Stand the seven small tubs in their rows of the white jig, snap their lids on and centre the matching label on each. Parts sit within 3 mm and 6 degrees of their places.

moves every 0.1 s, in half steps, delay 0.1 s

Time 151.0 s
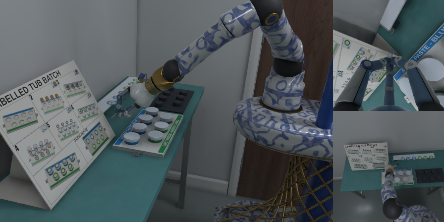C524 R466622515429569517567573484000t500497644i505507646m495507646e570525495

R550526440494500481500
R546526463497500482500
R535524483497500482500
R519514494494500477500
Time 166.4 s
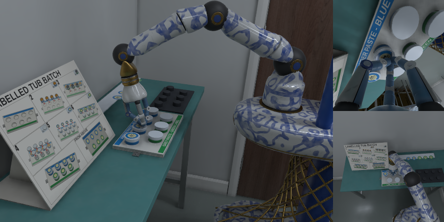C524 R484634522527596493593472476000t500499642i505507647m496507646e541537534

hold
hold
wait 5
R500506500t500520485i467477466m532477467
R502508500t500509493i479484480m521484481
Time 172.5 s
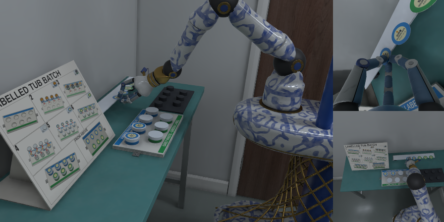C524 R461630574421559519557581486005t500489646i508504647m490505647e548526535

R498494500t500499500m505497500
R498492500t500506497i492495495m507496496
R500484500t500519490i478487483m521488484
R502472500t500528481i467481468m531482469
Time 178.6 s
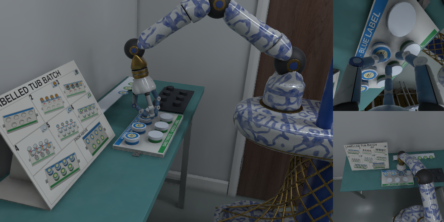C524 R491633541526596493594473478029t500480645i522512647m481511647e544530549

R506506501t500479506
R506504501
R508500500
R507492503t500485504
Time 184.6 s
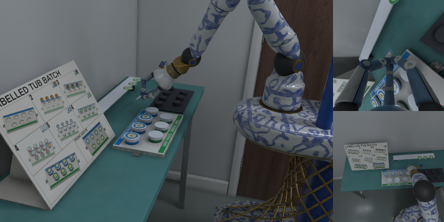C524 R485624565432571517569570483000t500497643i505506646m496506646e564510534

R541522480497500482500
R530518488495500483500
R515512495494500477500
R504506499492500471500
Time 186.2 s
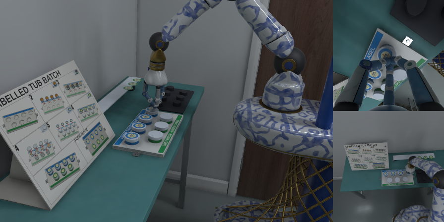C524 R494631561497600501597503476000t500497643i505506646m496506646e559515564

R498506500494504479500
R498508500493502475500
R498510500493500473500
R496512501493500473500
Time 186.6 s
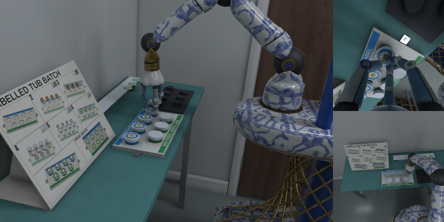C524 R494632561512599497596487475000t500497643i505506646m496506646e554521566

R496512501493500475500
R498508500
R500506500499500496500
hold
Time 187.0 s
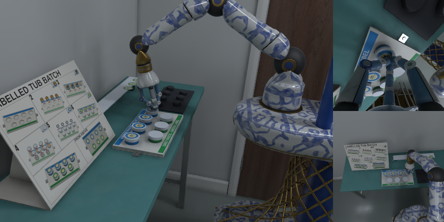C524 R494634561526596493593473476000t500497643i505506646m496506646e547530567

hold
R500506500t500517488i473482476m528481475
R500508500t500506496i490493493m511493493
R502508500t500499500i501500500m499500500
R504508499t500499500i501500500m499500500
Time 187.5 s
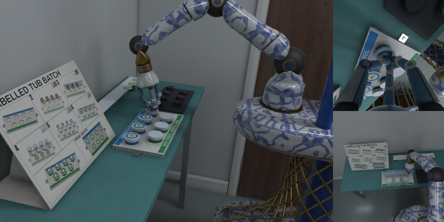C524 R494634561527596493593472476000t500496643i506507647m496507647e547531567

R506508499t500499500i501500500m498501500
R508508499t500498500i502501500m498501500
R508508499t500493501i506503500m493503500
R508508499t500483502i513506500m487505500
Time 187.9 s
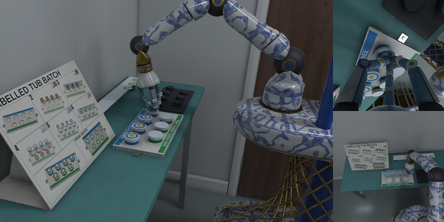C524 R494634561526596493593473476001t500494643i507507646m494507646e547530567

R508506499t500479504i515506501m484505501
R507502497t500477506i515505501m483506502
R507500497t500476507i508502501m483507502
R507500495t500476508i500499500m483508503
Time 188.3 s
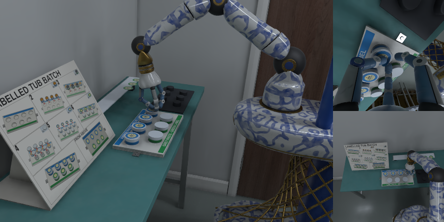C524 R496634561526596493593473476021t500485641i522513646m486508644e548529567

R506500497t500490506i497498500m496502501
R504502499t500496504i496498500m503499500
R506500499t500498503
R510494498t500499502m504498500
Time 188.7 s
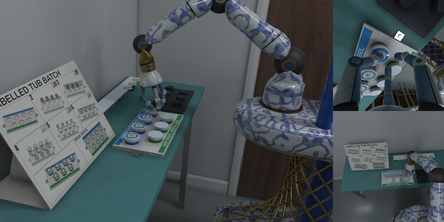C524 R497632560526596493593473476031t500479645i520511646m477512646e549527567

R509486496t500501500i494497498m505497498
R504480499t500510496i485492493m514492494
R500484508501500508500t500519491i475486485m524487486
R495494517505500517500t500498502i503502502m497502502
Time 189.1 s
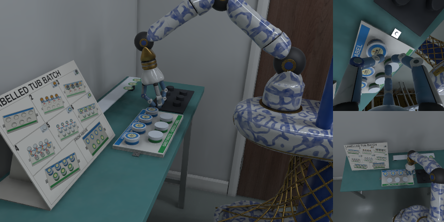C524 R498629560525596493593474476012t500484643i510506642m487507643e551525567

R491496526506500523500t500495503i506503504m495503504
R486496533507500525500t500498502i502502503m500501502
R485498539507500527500t500497502i506504503m496503503e530476517
R482498544508498531500t500497502e531478527
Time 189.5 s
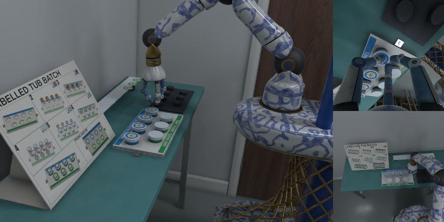C524 R495629566508600498596492475011t500485644i510506643m489506644e556519568

R480498546508498533500e533480526
R482498546508500533500e533482522
R482498546508500533500e529482515
R482498546509500535500e524482510
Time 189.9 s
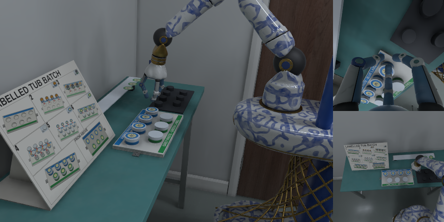C524 R490629577484599504595517475022t500481647i516510646m484510646e563515573

R480498546509500535500e522486506
R482498544509500535500e513490495
R482500544509500535500e503490481
R482500544509500535500
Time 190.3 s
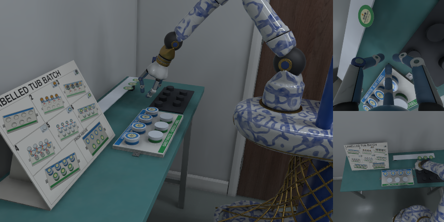C524 R485628587459591510588543478022t500481647i516510646m484510647e567512575

R482500544508500533500
R482500542508500531500
R485500537508500529500
R486500533507500527500
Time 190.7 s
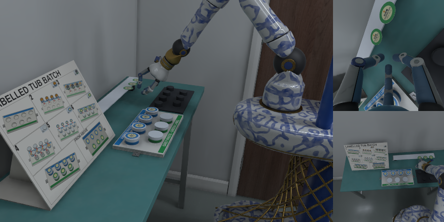C524 R481628597438577515575563481022t500481647i516510646m484510647e563512567

R489498527507500525500
R494500520506500521500
R498500509505500513500
hold
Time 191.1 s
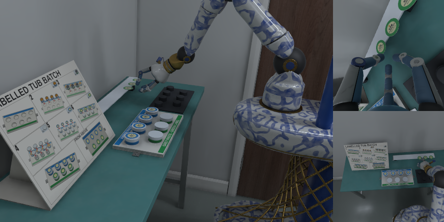C524 R478627602426565517563576484022t500481647i516510646m484510647e558516564

R500500500
hold
R498502500
R486510503501500504500
R474518505501500508500e469530488
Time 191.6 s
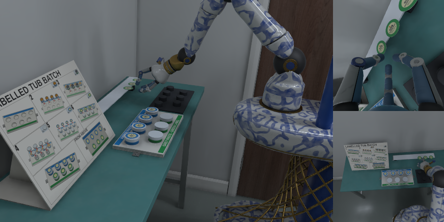C524 R478627602425564518562577485022t500481647i516510646m484510647e557517564

R467518506501500508500e463534478
R467512506503502507500t500503500i499499500m502499500
R475508507503502506500t500505500i497498500m504498500
R483502505t500505500m504497500
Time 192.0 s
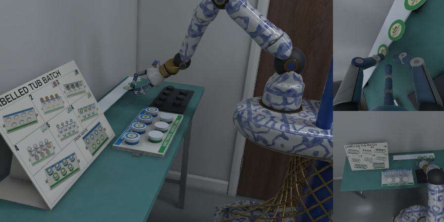C524 R471631603422560519558580486021t500481647i516510646m484510647e550523561

R490498502t500505500i497498500m504497500
R494496501t500505500i497498500m504497500
Rt500505500i497498500m505498500
R498498500t500505500i496498500m505498500
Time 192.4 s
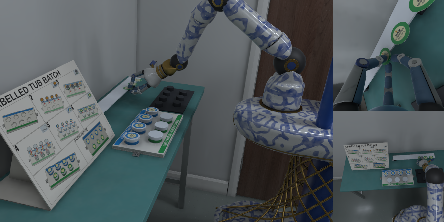C524 R469631604422559520557581486011t500488647i513507646m488506647e549525561

R498496500t500499500m505497500
Ri496498500m501499499
R498496502t500508497i493495496m509494495
R498492502t500520489i480488485m522487483
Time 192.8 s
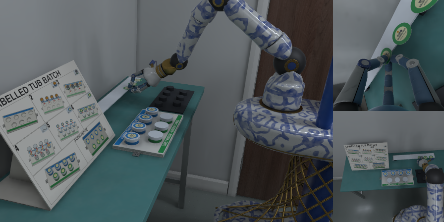C524 R468630604422559520557581486005t500489647i509506647m491505647e549525561

R502482502t500527482i472484474m532482471
R504472501t500527480i471482472m532480469
R506460501t500527480i471481471m533479467
R508448499t500526480i470479469m533478466
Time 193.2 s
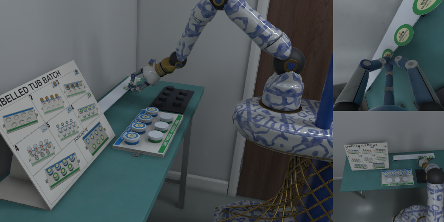C524 R468629604422560519558580486000t500496645i505507645m495506646e551523561

R514440497t500524482m534475464
R513462495m533477465
R506482499
hold
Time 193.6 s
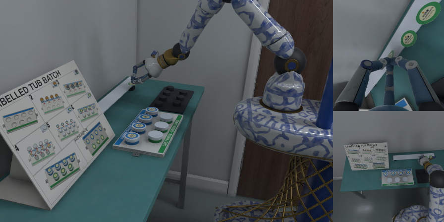C524 R470619604422559520557581486000t500498644i504508645m495507646e556516560

hold
R498500500
hold
hold
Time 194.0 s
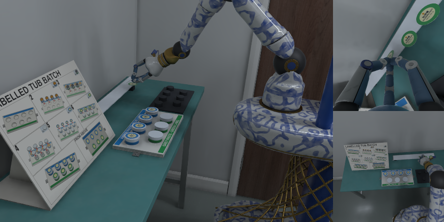C524 R470618604422559520557581486000t500498644i504508645m495507646e557516560

R508502458
R519504415
R524506400500500498500
R522506400497500494500e510486423
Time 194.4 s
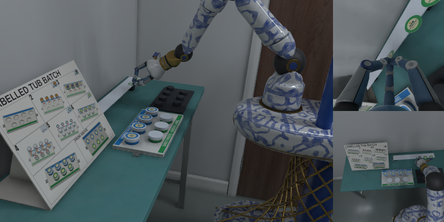C524 R473619592422559519557581486000t500498644i504508645m495507646e557514553

R520506401497500493500e512492410
R521506396499500492500e518492411
R521506398499500492500e524494414
R520504401498500490500e530496421
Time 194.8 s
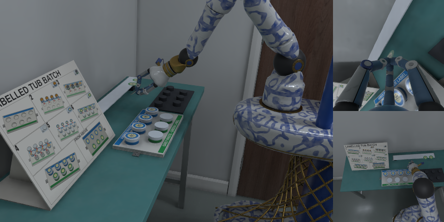C524 R478620569425563518561578485000t500498644i504508645m495507646e561512535

R520504401498500490500e535496428
R522504400498500490500e537500426
R522506400498500488500e539502427
R522506400498500488500
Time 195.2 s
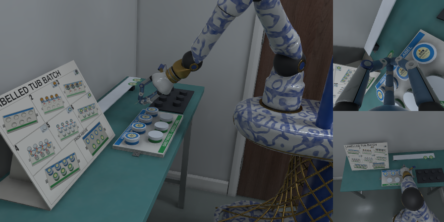C524 R482621547429569517567573484000t500498644i504508645m495507646e568511518

R520504401498500490500
R520504401498500490500
R522506400498500490500
R525508404498500490500
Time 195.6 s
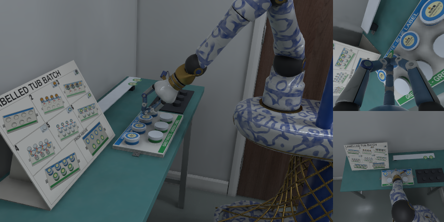C524 R487622525435574516572567483000t500498644i504508645m495507646e578512504

R534516420498500490500
R542524443497500493500
R541524468497500493500
R532520486499500492500
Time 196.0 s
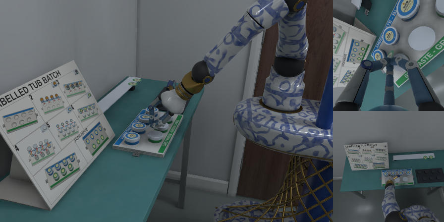C524 R495626509440578515576562481000t500498644i504508645m495507646e586516494

R517514495497500482500
R506506499493500473500
R496500503492500469500
R496498503491500465500e451484566
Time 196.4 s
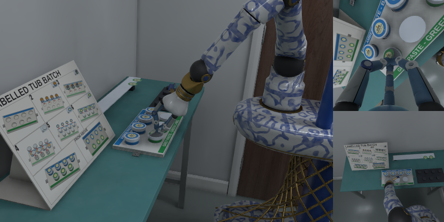C524 R499630508452587512584549479000t500498644i504508645m495507646e583513498

R496498501491498463500
R496500501489498463500
R496502503489500465500
R496504503492500469500
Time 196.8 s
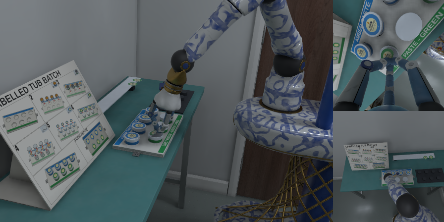C524 R499630508477597506594524477000t500498644i504508645m495507646e573511511

R496502501493500473500
R498502500494500477500e463514529
R498502502495500487500
hold
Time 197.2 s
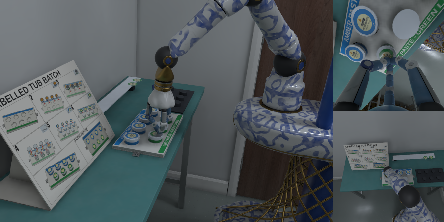C524 R500631508496600502597504476000t500498644i504508645m495507646e564515517

hold
R496502501496496489500
R492504501494494477500
R492506501495496474500
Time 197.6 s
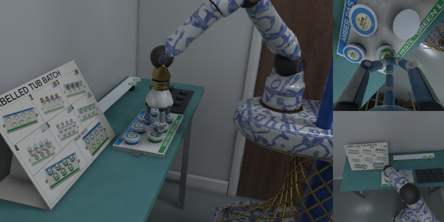C524 R499632508503600499597497478000t500498644i504508645m495507646e561516519

R496508501495498474500
R496510501493500473500
R494510501493500475500
R496506503497500484500
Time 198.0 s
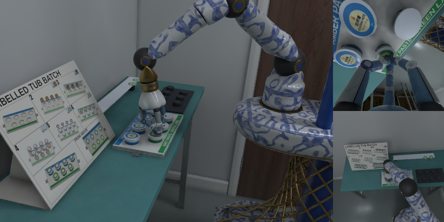C524 R499633508523597495595477480000t500498644i504508645m495507646e552525522

hold
hold
R500504500t500519487i476482479m527481476
R502506500t500507496i491493494m510493493
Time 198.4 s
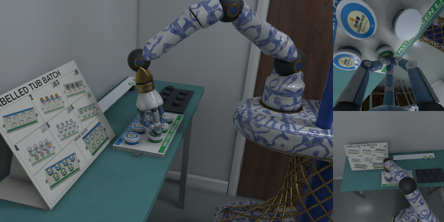C524 R498634508527596494594472480000t500498644i504508645m495507646e549528523

Rt500499500i501500500m499500500
R504508499t500499500i501500500
R506508499t500498500i501500500m498500500
R508506499t500497500i501500499m498501500
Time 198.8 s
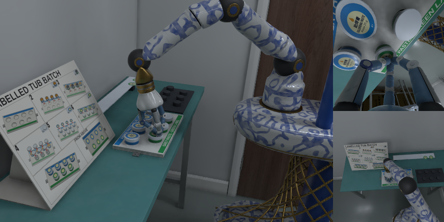C524 R499634508527596494594472480001t500497644i507510646m494509646e549528523

R507506497t500492501i504501499m493502500
R507506497t500482502i511503500m486504500
R507504497t500479504i510502501m483505501
R508500499t500477505i507501501m483505501
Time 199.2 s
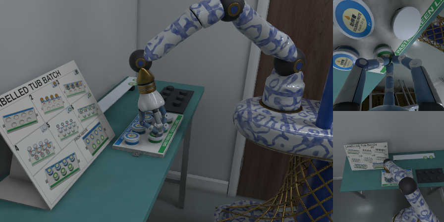C524 R500634508527596494594472480009t500491641i513511645m491508644e550528522

R506498497t500477507i505500501m483505502
R505498495t500477508m484506503
R506500497t500492505i497497499m502499500
R506502497t500506500i486491493m520490493
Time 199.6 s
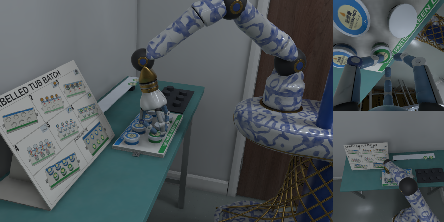C524 R501633507527596494594473480032t500479643i519511646m474513646e551526522

R507500497t500518493i474484483m534482482
R509492496t500524487i471483477m534482476
R506480499t500491505i513508507m488507507
R505478505t500491506i511509508m489509508
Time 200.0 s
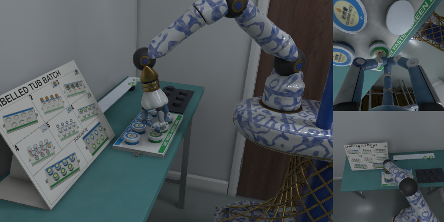C524 R503631507527596494594473480000t500490640i505500638m495501638e552525522

R499486525501500508500t500492504i507507506m493506506
R493494550503500516500t500498502i505503503m496504503e515470528
R489496573504500520500e516466552
R485498590506500523500e517466568
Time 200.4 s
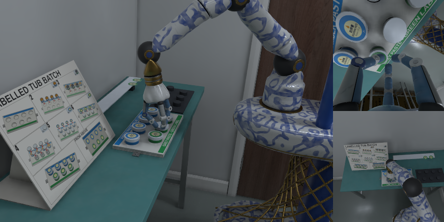C524 R502629514519598496596480480019t500481646i515509646m485509646e555520526

R484498597507500525500e520468572
R486496598507500527500m499500500e521470569
R484496599508502529500e525472567
R484498599508502529500e526476562
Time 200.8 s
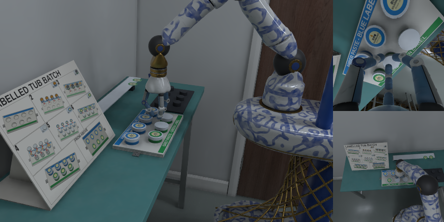C524 R498629536500600500598500479021t500481647i516509646m484510647e559513541

R486500598508500529500e527480554
R486498596508500531500e526484552
R484498597508500533500e524488552
R484500599508500533500e521492545
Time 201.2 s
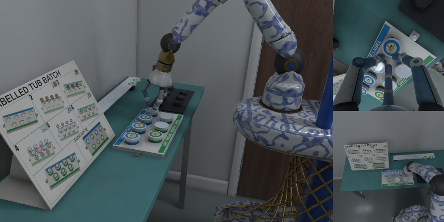C524 R493628558477597506595524479022t500481647i516509646m484510647e564509554

R486500598506502531500e515496536
R486498596506502531500e509500525
R484500601508502531500
R484500599508500531500
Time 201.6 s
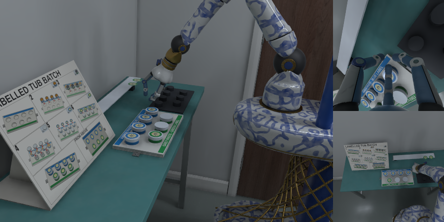C524 R489628580454588510586547480022t500481647i516509646m484510647e568508563

R484500599508500529500e485516515
R484500601508502529500e479522518
R484500599507502527500
R484500597507502525500
